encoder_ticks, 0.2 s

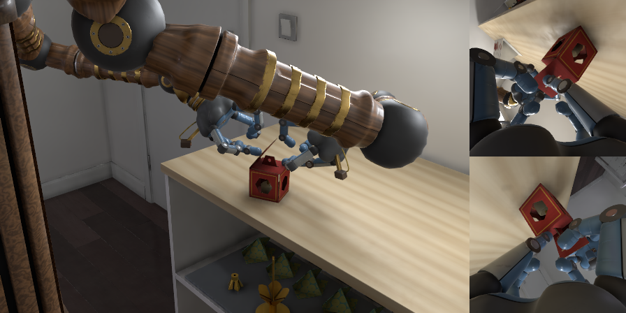R joints 39 66 -98 79 121 -68 -88, 645 -12 96, -33 71 -61, -26 55 79, 14, tips 0 0 179, 34 0 132, 0 34 132, -34 0 132. L joints 69 63 -114 123 60 -32 -7, 584 40 128, 34 -74 -57, -25 52 -82, 15, tips 0 0 178, 34 0 132, 0 -34 132, -34 0 132. Torso joints 432. Base. Camera -297 -961 725, 57 71 -42, 77 -64 -2
2495,2801,928,2951,3428,1280,1043,14,0,0,179,34,0,132,0,34,132,-34,0,132,2833,2765,746,3449,2734,1687,1966,15,0,0,178,34,0,132,0,-34,132,-34,0,132,432,0,0,2048

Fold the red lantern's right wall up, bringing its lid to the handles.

2494,2800,926,2950,3426,1280,1043,24,0,-9,184,34,0,132,0,34,133,-35,0,132,2826,2756,747,3441,2726,1685,1969,15,0,0,178,34,0,132,0,-34,132,-34,0,132,432,0,0,2048
